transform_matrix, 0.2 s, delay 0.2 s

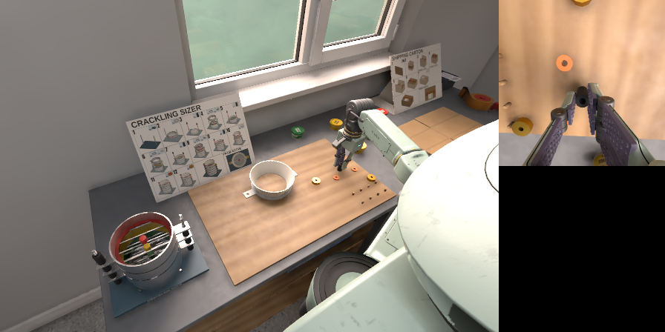R 654 -476 47, 0 -1 -100, 100 6 0, 17. Base. Camera 180 211 736, 64 -35 -69, -48 -88 0
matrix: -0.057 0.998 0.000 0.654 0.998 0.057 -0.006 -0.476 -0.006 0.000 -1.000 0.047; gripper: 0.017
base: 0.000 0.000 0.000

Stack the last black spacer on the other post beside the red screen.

matrix: -0.057 0.998 0.000 0.654 0.998 0.057 -0.006 -0.475 -0.006 0.000 -1.000 0.060; gripper: 0.010
